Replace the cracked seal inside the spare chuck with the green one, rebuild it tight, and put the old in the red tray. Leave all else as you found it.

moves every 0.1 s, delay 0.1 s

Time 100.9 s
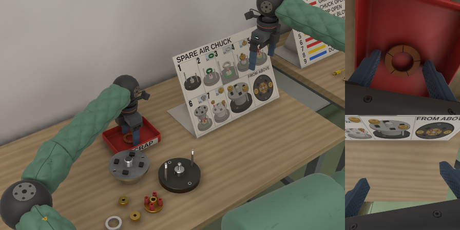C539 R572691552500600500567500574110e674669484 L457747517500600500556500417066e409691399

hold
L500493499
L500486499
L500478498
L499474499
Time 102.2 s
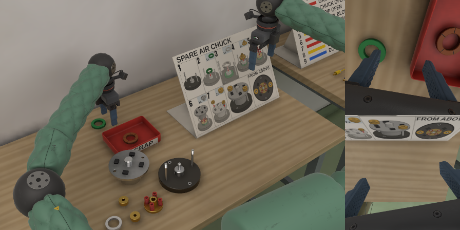C539 R572691552500600500567500574110e674668484 L436735531501600500556499417066e417688404

L475512514
L483513509
L491510504
L497506501
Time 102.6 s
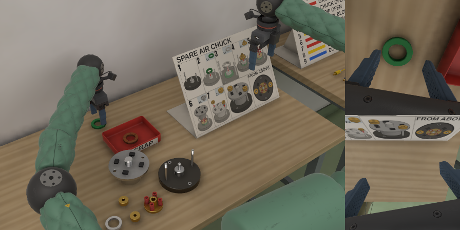C539 R572691552500600500567500574110e674669484 L427741537501600500556499417066e422692409

L499503499
hold
hold
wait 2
L500502500
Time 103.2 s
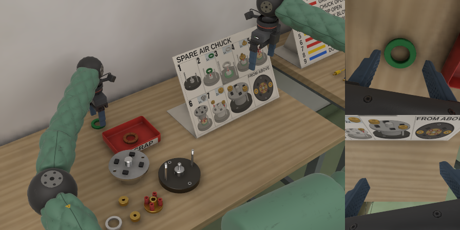C539 R572691552500600500567500574110e674669484 L426743538500600500556500417066e422694410

L499506502
L499510501
L500510499
L500507498
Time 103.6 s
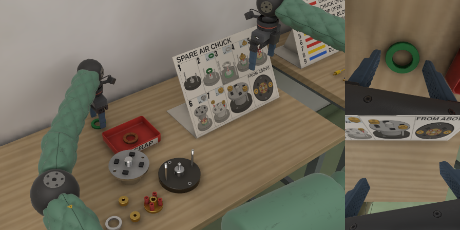C539 R572691552500600500567500574110e674669484 L426746539500600500556500417066e423696411

L500503498
hold
L500499499
L500499499500500500482
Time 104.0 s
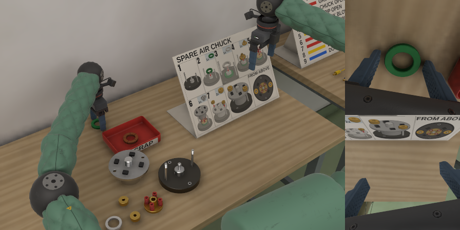C539 R572691552500600500567500574110e674669484 L425748539500600500556500417066e422697411

hold
hold
hold
hold
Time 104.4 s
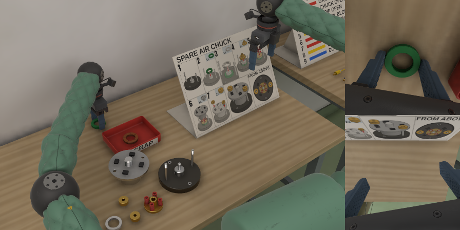C539 R572691552500600500567500574110e674669484 L425748539500600500556500417052e422697411

hold
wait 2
L501492498
L501484498
L503472495e511489506
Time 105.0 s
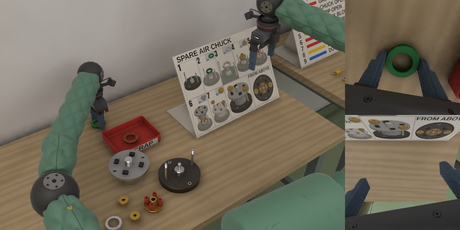C539 R572691552500600500567500574110e674669484 L426748539500600500556500417050e422697411

L508463491e508483503
L518461483e500482497
L527467475e492485490
L531473470e489487488
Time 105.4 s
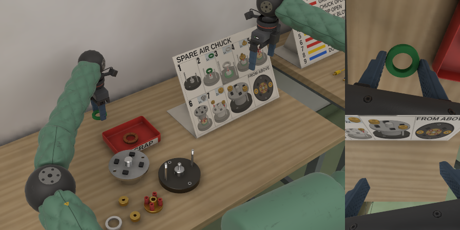C539 R572691552500600500567500574110e674669484 L431732534500600500556500417050e418686405

L535477468e489489487
L537482466e490491488
L538485466e492492490
L538487466e493494491
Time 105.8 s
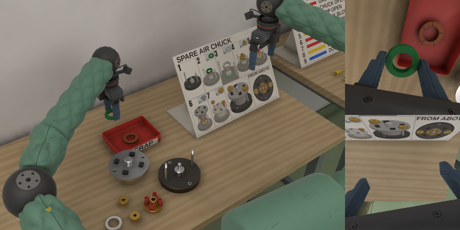C539 R572691552500600500567500574110e674669484 L445724522499600501556501417050e413681399

L539489465e494494492
L538491464e495495493
L539492464e496496494
L539493464e498497496
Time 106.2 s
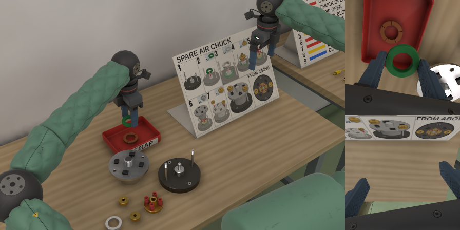C539 R572691552500600500567500574110e674669484 L461720507499600501556501417050e408676392

L540495465e499497497
L540497465e501496499
L540498464e501497500
L540502463e501499501
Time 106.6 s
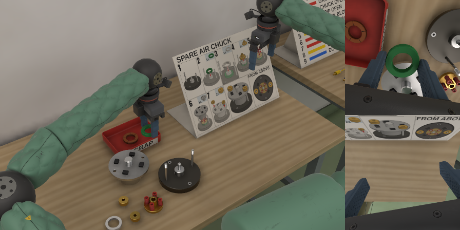C539 R572691552500600500567500574110e674668484 L478718492499600501556501417050e406672388

L539505465e503500503
L535509468e503503505
L530513473e503505506
L519520483
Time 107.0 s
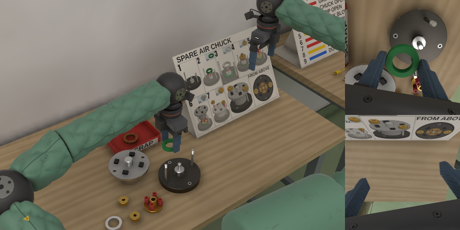C539 R572691552500600500567500574110e673669484 L494721478500600501556501417050e406670387

L509526491
L503528496
L500524498
L500517498
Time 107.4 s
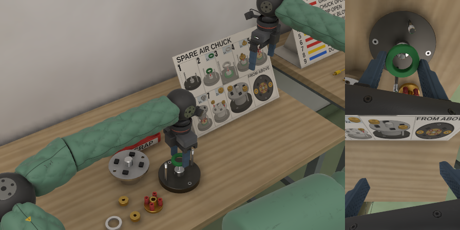C539 R572691552500600500567500574110e673668484 L500731473500600500556500417050e405675389

L501510498
hold
L500500499
hold
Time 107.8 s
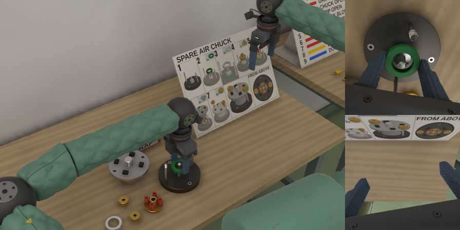C539 R572691552500600500567500574110e674668484 L500737473500600500556500417051e405678390

hold
hold
L500499498e503499503
L500501498e502501503
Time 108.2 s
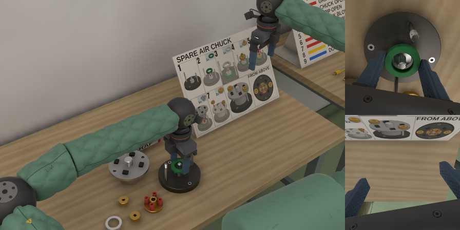C539 R572691552500600500567500574110e673668484 L500737473500600500556500417053e405678389

L500502499
L500504499
L500504499
L500504499
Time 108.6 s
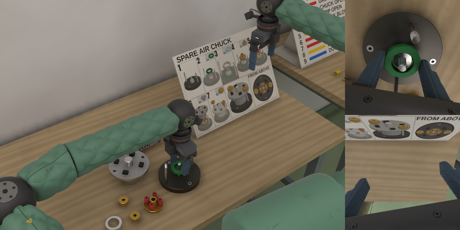C539 R572691552500600500567500574110e674668484 L500739473500600500556500417053e405678390

L500503498
L500504498
L500505499
L500504499
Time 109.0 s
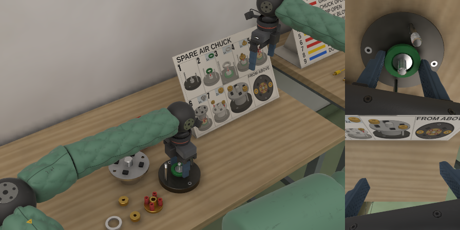C539 R572691552500600500567500574110e673668484 L500741473500600500556500417053e405680390

L500503499
L500502498
L501501498
L500500499
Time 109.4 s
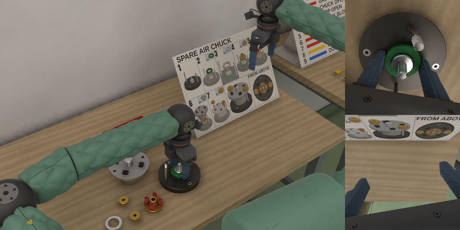C539 R572691552500600500567500574110e674668484 L500743473500600500556500417053e404681390

L500499499
hold
hold
L500499499500500500513
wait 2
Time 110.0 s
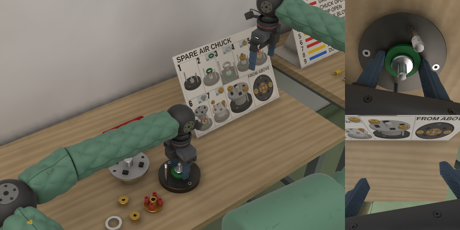C539 R572691552500600500567500574110e674668484 L500743473500600500556500417053e404681390

hold
hold
hold
L500494498
L500488498
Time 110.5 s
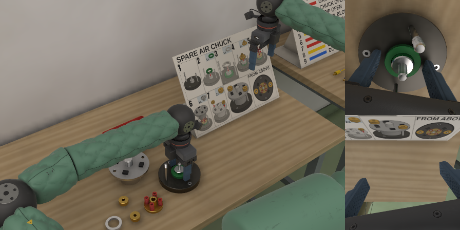C539 R572691552500600500567500574110e674668484 L500743473500600500556500417066e404681390

L500478499
L500469499e505486500
L500464498500500500495e506483499
L500464498e505486499
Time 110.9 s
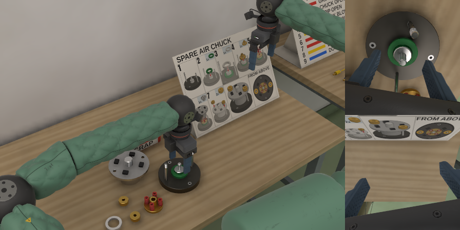C539 R572691552500600500567500574110e674668484 L499733473500600500556500417066e405677389

L493471492e498491493
L482477482e488494483
L471486471e478500472
L464493465e473504465
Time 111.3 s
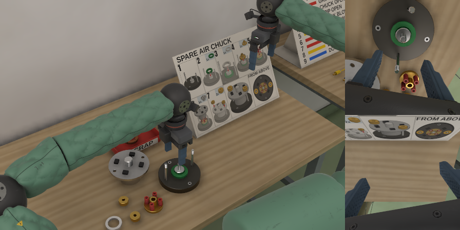C539 R572691552500600500567500574110e673668484 L494722468500600500556500417061e403671383

L461498462e471507461
L462501462e473509461
L461505462e473512458
L462508463e475514458
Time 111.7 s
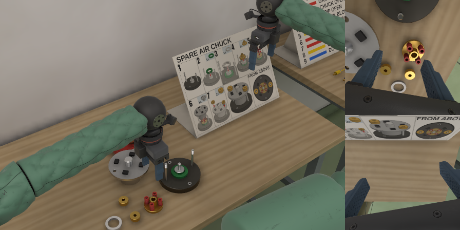C539 R572691552500600500567500574110e674669484 L477722452500600501556500417061e390672365

L462511463e476516457
L462515463e478518456
L465519466e481520459
L469523469e484521463
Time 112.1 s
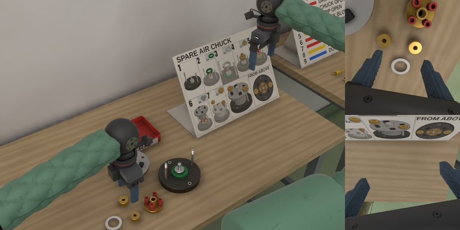C539 R572691552500600500567500574110e674669484 L461728437500600500556500417061e379678344

L477526477e488520473
L486526486e492518485
L494521493
L498514496
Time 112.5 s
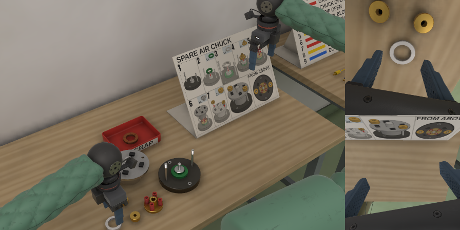C539 R572691552500600500567500574110e674669484 L452740428500600500556500417061e373686330

L500506498
L500502499
L500500499
hold
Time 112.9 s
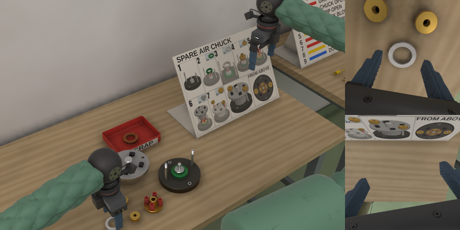C539 R572691552500600500567500574110e674669484 L451743428500600500556500417061e372689330

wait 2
L500503499
L500507498
L500509498
L500509499
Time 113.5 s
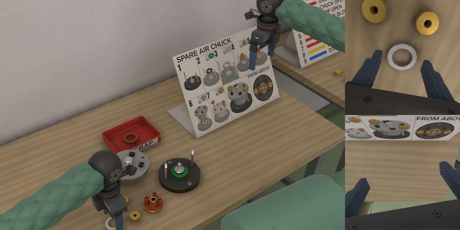C539 R572691552500600500567500574110e674669484 L451745428500600500556500417061e372690330

L500507499
L500504498
hold
L500499499
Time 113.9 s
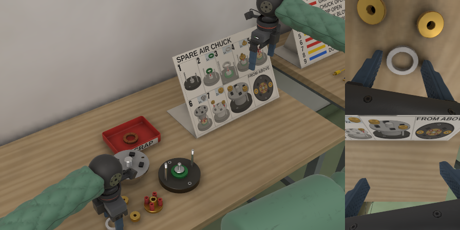C539 R572691552500600500567500574110e674669484 L451748428500600500556500417061e372692330

L500498499501500500483
L500499499
L500499499500500500500
hold
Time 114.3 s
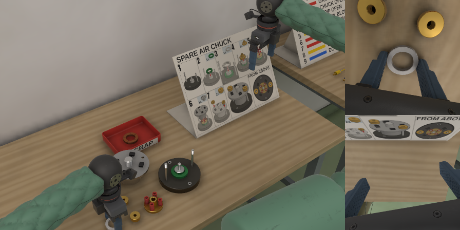C539 R572691552500600500567500574110e674669484 L451748428500600500556500417047e372692330

hold
hold
L501493499
L502484500
L505472503e505485509
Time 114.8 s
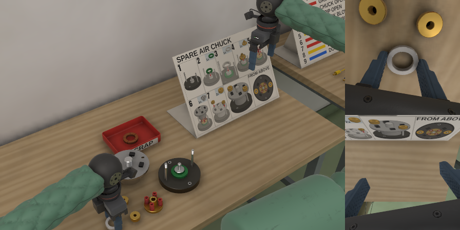C539 R572691552500600500567500574110e674669484 L452746428500600500556500417047e372691330

L510463508e508479516
L519461516e511478526
L526462523e515478537
L530469527e518481543
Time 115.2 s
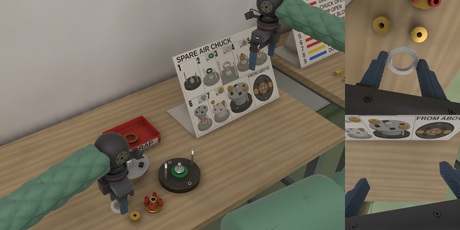C539 R572691552500600500567500574110e674669484 L458731434500600500556500417047e375683336

L533475530e520484545
L535481532e523487548
L536484533e524490548
L537489533e526492548
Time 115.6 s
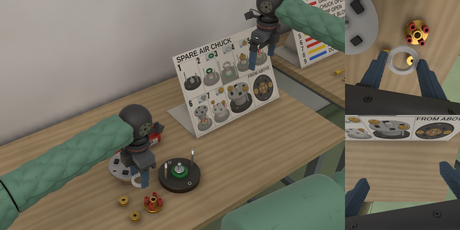C539 R572691552500600500567500574110e673669484 L472721448500600500556500417047e384674355

L539493534e529494549
L539498534e530497547
L537502533e529500544
L532506529e527504540
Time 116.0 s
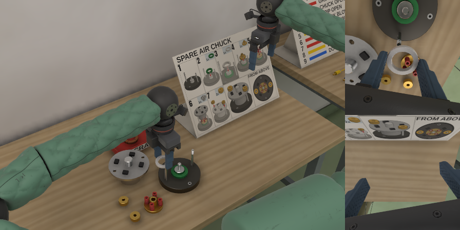C539 R572691552500600500567500574110e673669484 L489720463500600499556500417047e396670374

L527511524e523507534
L517519514e514514524
L508524506e506516515
L503527501e502517510
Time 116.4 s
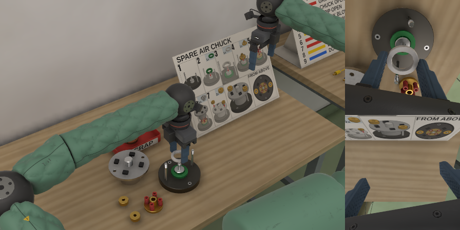C539 R572691552500600500567500574110e673668484 L500728473500600500556500417047e406673388

L500524499e500515507
L500517499
L500510498
L500504498
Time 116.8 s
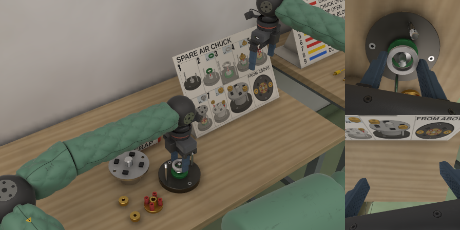C539 R572691552500600500567500574110e674668484 L500736473500600500556500417047e405677389

hold
hold
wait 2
L500500499
L500501499
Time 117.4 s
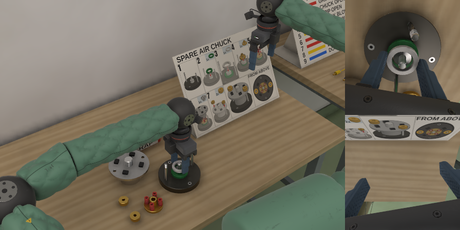C539 R572691552500600500567500574110e674668484 L500737473500600500556500417047e405677389

L500502499
L500503498
L501504498
L500503499
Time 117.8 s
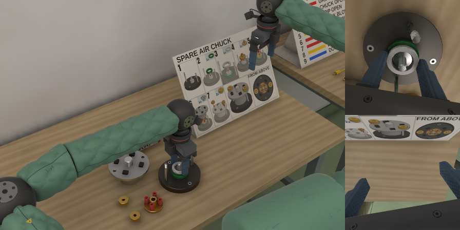C539 R572691552500600500567500574110e673668484 L500739473500600500556500417047e405678390

L500503499
L500503499
hold
hold
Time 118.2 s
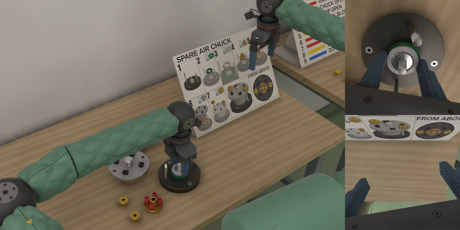C539 R572691552500600500567500574110e673668484 L500741473500600500556500417047e405679390

hold
L501500499500500500514
hold
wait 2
L500495498
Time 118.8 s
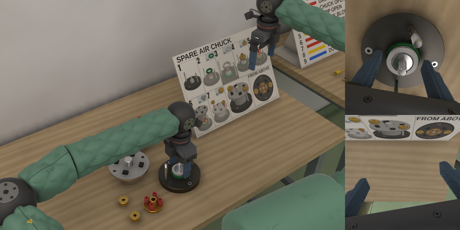C539 R572691552500600500567500574110e673669484 L500741473500600500556500417061e405680390

L500489498
L500480498500500500509
L500470498e504489500
L497464495e502484495
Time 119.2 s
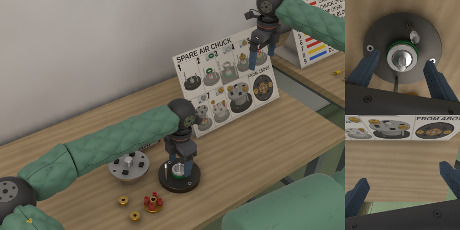C539 R572691552500600500567500574110e674668484 L500737473500600500556500417070e405678390

L492464487e497485489
L484470477e488490480
L477481466e480496472
L473493460e475502467
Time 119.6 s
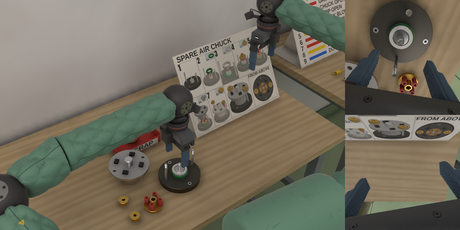C539 R572691552500600500567500574110e673668484 L496723468500600500557500417070e402670383

L473502458e474506465
L476513462e476513469
L480522469e480517476
L485525477
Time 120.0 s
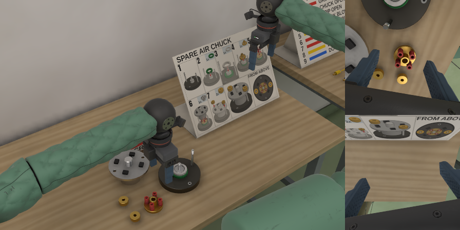C539 R572691552500600500567500574110e674669484 L484724451500600500556500417070e391672366

L491525485
L496520492500501500500
L499512496
L500506498
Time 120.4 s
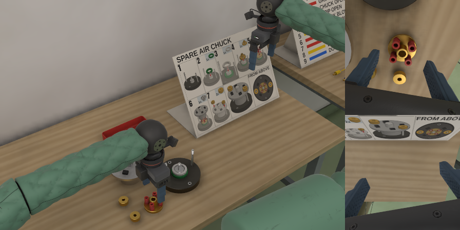C539 R572691552500600500567500574110e674669484 L480735445500600500556500417070e386678361

hold
hold
L500499499
hold
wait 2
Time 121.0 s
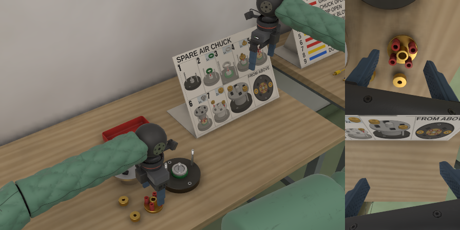C539 R572691552500600500567500574110e673669484 L480737444500600500556500417070e385680361

L500504498500499500500
L499510498500498500500
L499515498
L500518498e499511505
L501518498e500511506
